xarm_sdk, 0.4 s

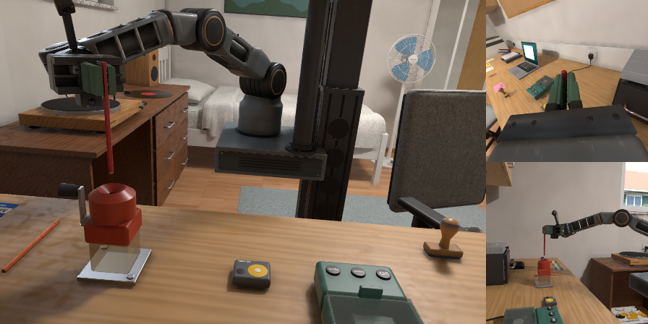R 287 648 298, -66 75 1, 75 66 0, 6. Camera 72 1139 371, 3 -94 -34, -100 -5 6
arm.set_servo_cartesian([286.6, 647.6, 298.2, 7.0, -89.7, -55.8])
arm.set_gripper_position(56)

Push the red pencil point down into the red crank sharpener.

arm.set_servo_cartesian([285.4, 650.1, 267.2, 7.0, -89.8, -55.8])
arm.set_gripper_position(0)
